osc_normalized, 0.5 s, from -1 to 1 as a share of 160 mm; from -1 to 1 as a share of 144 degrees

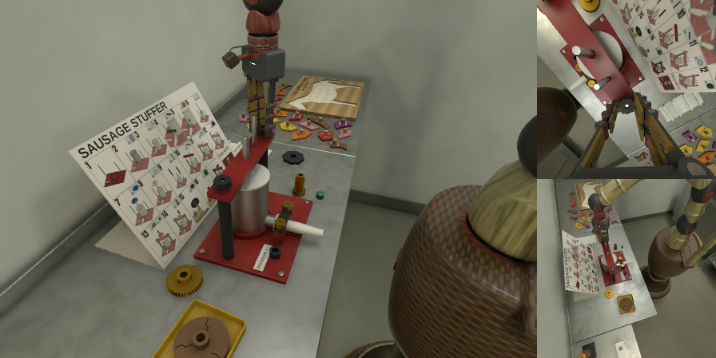R 578 51 225, -1 -1 -100, 96 -28 -1, 31. Camera 185 618 560, 45 -68 -58, -83 -56 2

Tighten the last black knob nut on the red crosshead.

[0.004, 0.000, 0.000, 0.001, -0.002, 0.029, 0.31]
